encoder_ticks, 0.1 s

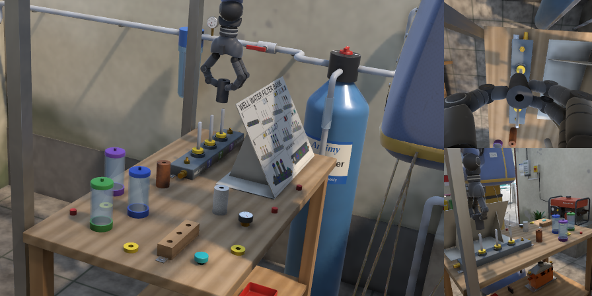R joints 99 55 -118 86 -69 6 -60, 807 -535 223, 2 0 -100, -100 -1 -2, 30, tips 0 -27 158, 15 26 160, -15 25 160. Torso joints 878. Base. Camera -20 1427 798, 36 -87 -35, -91 -41 8
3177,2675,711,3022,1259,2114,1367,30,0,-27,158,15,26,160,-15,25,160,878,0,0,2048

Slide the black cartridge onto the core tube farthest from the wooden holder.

3177,2675,694,3021,1269,2120,1365,15,0,-20,155,15,19,157,-15,18,157,880,0,0,2048
